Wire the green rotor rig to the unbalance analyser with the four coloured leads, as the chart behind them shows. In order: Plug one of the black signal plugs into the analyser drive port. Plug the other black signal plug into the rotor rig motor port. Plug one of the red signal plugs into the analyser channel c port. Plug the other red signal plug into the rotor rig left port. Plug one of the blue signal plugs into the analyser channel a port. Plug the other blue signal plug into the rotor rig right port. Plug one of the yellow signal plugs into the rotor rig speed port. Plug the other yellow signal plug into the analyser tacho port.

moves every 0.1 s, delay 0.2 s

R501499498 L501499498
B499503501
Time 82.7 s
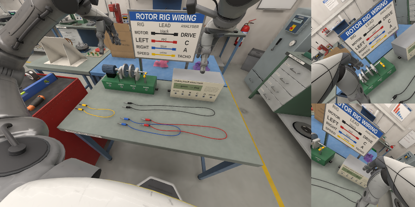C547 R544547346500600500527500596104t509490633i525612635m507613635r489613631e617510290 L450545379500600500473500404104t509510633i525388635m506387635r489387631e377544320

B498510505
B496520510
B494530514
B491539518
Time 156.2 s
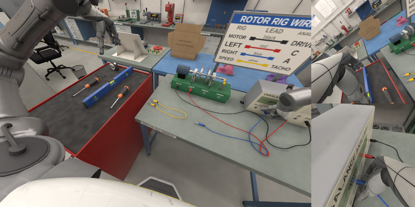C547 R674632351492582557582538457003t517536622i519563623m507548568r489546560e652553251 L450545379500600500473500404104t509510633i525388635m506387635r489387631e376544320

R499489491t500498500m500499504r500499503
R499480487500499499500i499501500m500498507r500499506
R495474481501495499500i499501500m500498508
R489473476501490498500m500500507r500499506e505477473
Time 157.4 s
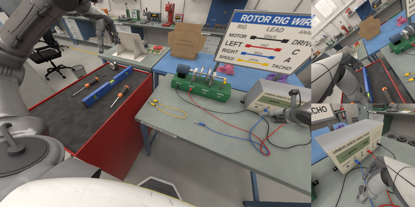C547 R645617334473581552596525510009t517533622i518569624m507547580r490543571e655537228 L450544379500600500473500404104t509510633i525388635m506387635r489387631e377543321

R441506494503472494500r500500501
R441506495503472494500e500506514
R441506495503473494500
R442506495503473494500
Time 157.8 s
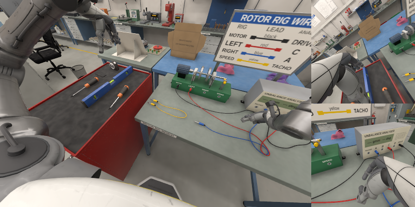C547 R619620332462583542586514550009t517533622i518569624m507547580r490543571e655539229 L450544379500600500473500404104t509510633i525388635m506387635r489387631e377543321

R447506495503475494500
R453504496502478495500
R464503497502483497500
R475502497502488498500
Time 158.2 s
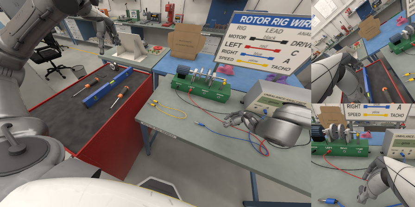C547 R594625329457585529560504580009t517533622i518569624m507547580r490543572e655545236 L450545379500600500473500404104t509510633i525388635m506387635r489387631e377544320

R488501498501494499500
hold
R500499499
hold
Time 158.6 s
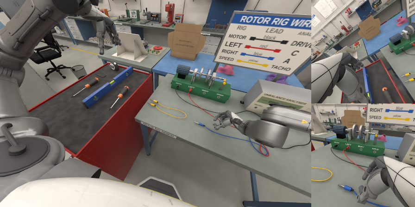C547 R583626328455587523544500590009t517533622i518569624m507547580r490543572e654548242 L450545379500600500473500404104t509510633i525388635m506387635r489387631e377544320

R499501499
R492507503e497506515
R484514507500501500500e495516523
R480519510
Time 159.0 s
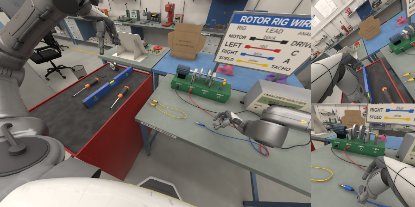C547 R582627328455586523544500590009t517533622i518569624m507547580r490543572e654548242 L450545379500600500473500404104t509510633i525388635m506387635r489387631e377544320

R479522509
R484519506
R490516503500501500500
R495514501
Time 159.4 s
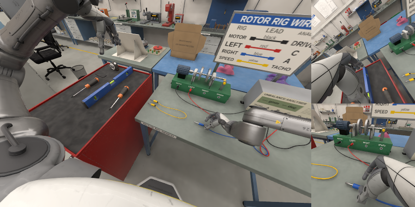C547 R574635332455586522545500589009t517533622i518569624m507547580r490543572e652557251 L450545379500600500473500404104t509510633i525388635m506387635r489387631e377544320

R497514500
R499508499
R500502499
hold
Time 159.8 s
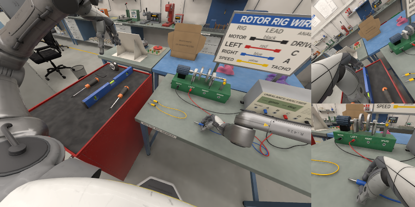C547 R572641334455586523546500589009t517533622i518569624m507547580r490543572e650564255 L450545379500600500473500404104t509510633i525388635m506387635r489387631e377544320

Rt500500501
Ri500499501
R500502499t500504501i500496501
Ri500495500
R500503498t501504500i500495500
R500504498t501505500i501495500
Rt500504499i500496498r500500499
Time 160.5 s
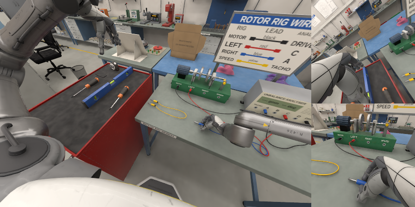C547 R572641334455586523546500589004t517536622i519565624m507547580r490543572e650564255 L450545379500600500473500404104t509510633i525388635m506387635r489387631e377544320

Rt501512496i502489494m500500497r500500497
Rt502520492i504481489
Rt502522491i504480488m500500496r500500497
Rt502521492i504481489m500500497r500500497
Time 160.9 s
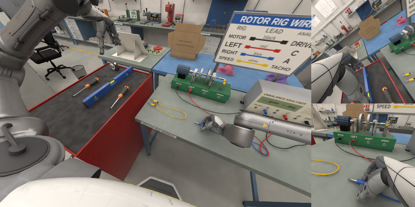C547 R572642334455586523546500589001t518538621i519563623m507547579r490543571e650564255 L450545379500600500473500404104t509510633i525388635m506387635r489387631e377544320

R501503499t502521492m500500497r500500497
R501501500t502520492m500500497r500500497
R501492500500502500500t502520492m500500497r500500497
R501481501500505501500t502520492m500500497r500501497
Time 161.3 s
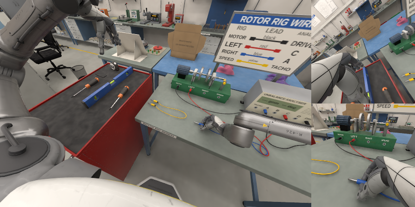C547 R572642334455586523546500589000t518539621i519562622m507547575r490543566e650564255 L450545379500600500473500404104t509510633i525388635m506387635r489387631e377544320

R502471508499509502500t501518493i503483491m500500497r500501497
R503466516498513503500t501515495i503486493m500500497
R505466525498519505500t501517494i502483491m500501497r499501498e494488520
R506469531498524506500t502519492i501481489e488493528
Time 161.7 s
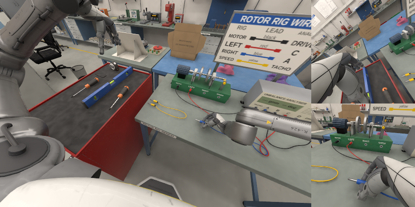C547 R572635335456586526552502585000t518539621i520562623m507547571r490544563e650561256 L450545379500600500473500404104t509510633i525388635m506387635r489387631e377544320

R506479530497527506500t502520491i500480488m500502499r500502499
R505489525497528506500t502521491i500480488r500502499
R504496521497528507500t502521491
R503499519497528507500t503521491
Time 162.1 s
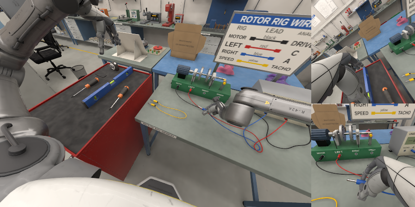C547 R575623348459583537577510563000t518539621i521562623m507548568r489545561e646559266 L450545379500600500473500404104t509510633i525388635m506387635r489387631e377544320

R503501519497528506500t503521491
R503502520497528506500t503521491
R503502520497528506500t503521491
R503502519497528506500t503521491
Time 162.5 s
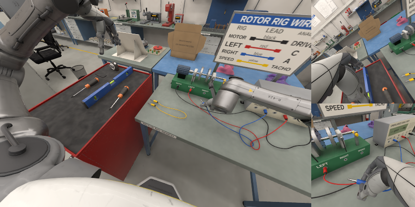C547 R577622357468582548594522525000t518539621i520562623m507549568r489547560e638564278 L450545379500600500473500404104t509510633i525388635m506387635r489387631e377544320

R504504520497527506500t503521491
R505506522497526506500t503521491
R507511523498522505500t503521491
R509515522499517504500t503521491
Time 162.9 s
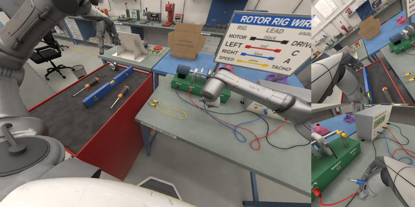C547 R579623365480582554595531489000t518539621i520562623m507549568r489547560e628569288 L450545379500600500473500404104t509510633i525388635m506387635r489387631e377544320

R510516519499512503500t503521491
R508513515500508502500t503521491
R505507508501505501500t503521491
R502502501t503521491
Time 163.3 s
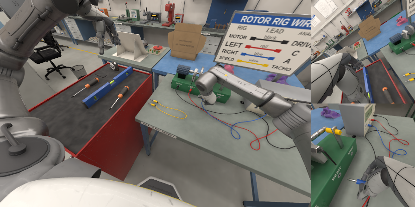C547 R583630377491583555583537459000t518539621i520562623m507549568r489547560e619573295 L450545379500600500473500404104t509510633i525388635m506387635r489387631e377544319

Rt502519492i503482490
Rt502514495i502487493m500500499
Rt501509497i501491496
hold
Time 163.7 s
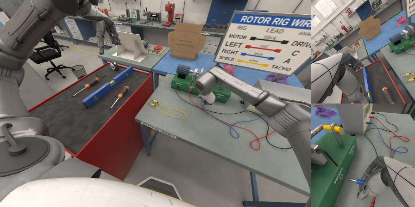C547 R584632379493582556581538455000t518539621i520562623m507549568r489547560e617575296 L450545379500600500473500404104t509510633i525388635m506387635r489387631e377544320

R501499499
hold
R501499499
hold
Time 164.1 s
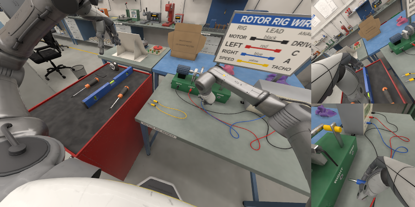C547 R584632379493582556581538455001t518539622i519563623m507549567r489547560e618575296 L450545379500600500473500404104t509510633i525388635m506387635r489387631e377544320

hold
R502499502
R504499505
R504499506501501500500
R504499506
R504499505
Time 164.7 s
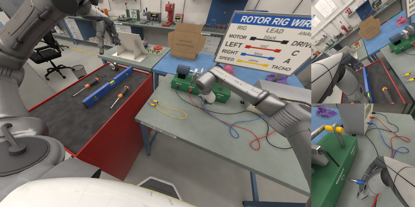C547 R585632381493583556581538455001t518539622i519563623m507549567r489547560e617574296 L450545379500600500473500404104t509510633i525388635m506387635r489387631e377544320

R504499505
R503499505
R503499505
hold
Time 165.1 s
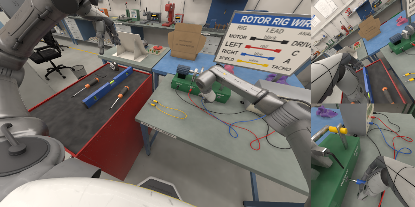C547 R586632384493582557581538455001t518539622i519563623m507549567r489547560e616574297 L450545379500600500473500404104t509510633i525388635m506387635r489387631e377544320

R501499500
hold
hold
R502499502t501511496i502488494m500500501
R504499505t501512496
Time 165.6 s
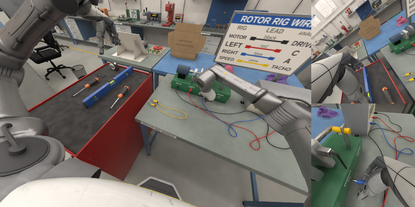C547 R587632385493582557581538455001t518539622i519563623m507549567r489547560e615573298 L450545379500600500473500404104t509510633i525388635m506387635r489387631e377544320

R504499505t501512496i502487494
R503499504t502514495i503486493
R503499503t502517494i504483491
R503499502t502519492i504480489
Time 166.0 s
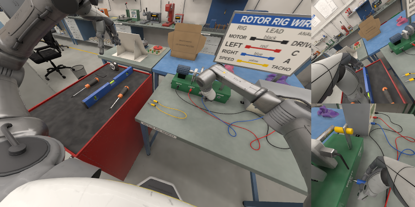C547 R588632387493582557581538455001t518539622i519563623m507549568r489547560e615573299 L450545379500600500473500404104t509510633i525388635m506387635r489387631e377544320

R502499502t503522491i505478487
R502499502t503525489i505476485
R502499502t503527487i506474483
R503499503t503527487
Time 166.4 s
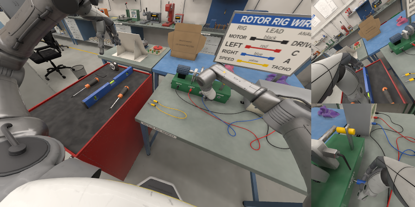C547 R588632388493582557581538455000t518539621i519562623m507549568r489547560e614573299 L450545379500600500473500404104t509510633i525388635m506387635r489387631e377544320

R504499505t503526487i506474482
R505499507t503526487
R506499508t503526487
R506499510t503527487i506474483
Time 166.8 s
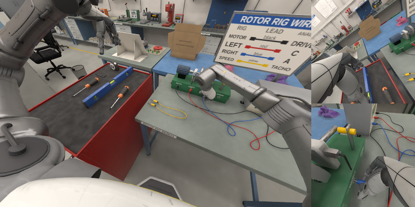C547 R588632389493582557581538455000t518540621i519562623m507549568r489547560e614573300 L450545379500600500473500404104t509510633i525388635m506387635r489387631e377544320

R506499509t503527487
R505499506t503527487
R504498504t503527487
Rt503527487
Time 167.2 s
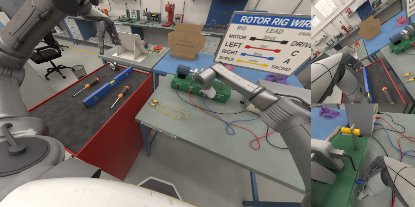C547 R590632392493582556581538455000t518540621i519562623m507549568r489547560e612573301 L450545379500600500473500404104t509510633i525388635m506387635r489387631e377544320

Rt503527487
Rt503527487
Rt503527487
R503499502t503527487
R501499499t503527487
R500499498t503527487
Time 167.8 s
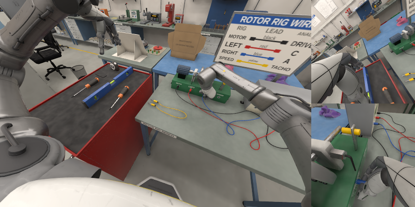C547 R590632392493582557581538455000t518540621i519562623m507549568r489547560e612573301 L450545379500600500473500404104t509510633i525388635m506387635r489387631e377544321

R500499497t503527487
R500498497t503527487
Rt502525488i505476485
Rt502520492i504481489m500500499r500500499
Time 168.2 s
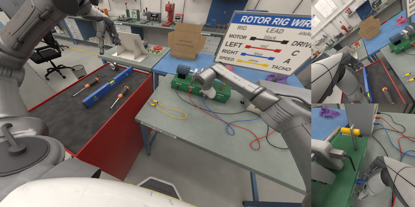C547 R589632391493582557581538455000t518539621i519562623m507549568r489547560e613572300 L450545379500600500473500404104t509510633i525388635m506387635r489387631e377544320

Rt502518493i504483491
Rt501514494i502485492
R500499498t500505498i501495498m500500501r500500501
Rt500500499i501500500m500500501r500500501
R501499499t500500499
Rt500499500i500500499
Ri500500499
R500499498t499498500i499502499
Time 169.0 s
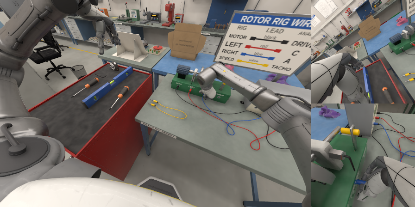C547 R589632391493582557581538455002t518538622i519564624m507549568r489547560e613572300 L450545379500600500473500404104t509510633i525388635m506387635r489387631e377544319

R499499497t500497500i500503500
R499497495i500503500
R500489490t500499500i500502500
R500480486500499499500t500499500m500499505r500498505
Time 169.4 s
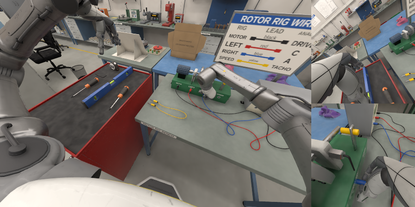C547 R589632390493582557581538455006t517535622i519566623m507549568r489547560e613572300 L450545379500600500473500404104t509510633i525388635m506387635r489387631e377544319

R497475481501495498500m500499506
R489474476501490498500m500500506r500499506e516492490
R477477473501483496500m499500506r500499506e515492490
R466482474502476494500m499499505r500499505e509493494
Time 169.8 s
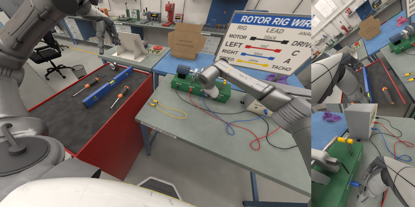C547 R588623384492581557584537460008t517534622i519568623m507548573r489545565e618569297 L450545379500600500473500404104t509510633i525388635m506387635r489387631e377544319

R457492481503473493500t500499501m500499505r500499504
R451502489502472494500m500500502
R450507493502472494500m500500501
R450507494503472493500
